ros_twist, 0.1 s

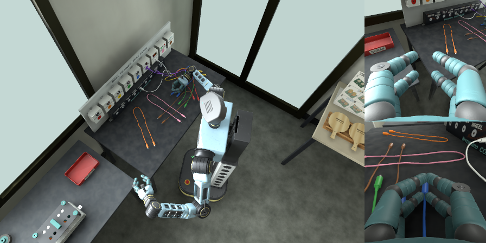R 391 -443 31, 51 80 -31, 84 -54 0, 0, tips 19 -3 130, 19 7 131, -19 6 131, -19 -9 132. L 402 358 254, 59 -69 -43, -76 -65 0, 22, tips 19 19 131, 19 -19 131, -19 -19 131, -19 19 131. Base. Camera 122 667 1731, 8 -45 -89, -98 -22 3

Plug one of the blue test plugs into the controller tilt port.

right_twist: {linear: {x: 0.002, y: -0.002, z: 0.220}, angular: {x: 0.00, y: 0.00, z: 0.00}}
right_gripper: {position: 0.000}
right_thumb: {thumb_x: 0.000, thumb_y: 0.000, thumb_z: 0.000}
right_index: {index_x: 0.000, index_y: 0.000, index_z: 0.000}
right_middle: {middle_x: 0.000, middle_y: 0.000, middle_z: 0.000}
right_ring: {ring_x: 0.000, ring_y: 0.000, ring_z: 0.000}
left_twist: {linear: {x: 0.000, y: 0.000, z: 0.000}, angular: {x: 0.00, y: 0.00, z: 0.00}}
left_gripper: {position: 0.022}
left_thumb: {thumb_x: 0.000, thumb_y: 0.000, thumb_z: 0.000}
left_index: {index_x: 0.000, index_y: 0.000, index_z: 0.000}
left_middle: {middle_x: 0.000, middle_y: 0.000, middle_z: 0.000}
left_ring: {ring_x: 0.000, ring_y: 0.000, ring_z: 0.000}
cmd_vel: {linear: {x: 0.000, y: 0.000}, angular: {z: 0.00}}
